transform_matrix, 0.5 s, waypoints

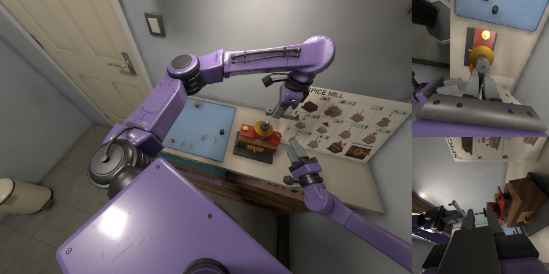R 524 -51 178, 67 74 0, 0 0 -100, 30. L 550 63 266, -1 1 -100, 92 39 -1, 13. Base. Head 40 58. Camera 104 43 662, 41 34 -85, 64 -77 0
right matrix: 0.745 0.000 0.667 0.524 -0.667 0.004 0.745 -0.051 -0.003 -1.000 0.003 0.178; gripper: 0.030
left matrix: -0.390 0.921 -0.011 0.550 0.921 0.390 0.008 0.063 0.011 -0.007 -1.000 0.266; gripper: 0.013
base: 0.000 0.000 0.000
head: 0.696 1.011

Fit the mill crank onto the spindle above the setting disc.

right matrix: 0.744 -0.001 0.668 0.531 -0.668 0.004 0.744 -0.030 -0.003 -1.000 0.003 0.179; gripper: 0.027
left matrix: -0.389 0.921 -0.004 0.560 0.921 0.389 0.003 0.048 0.005 -0.002 -1.000 0.236; gripper: 0.000
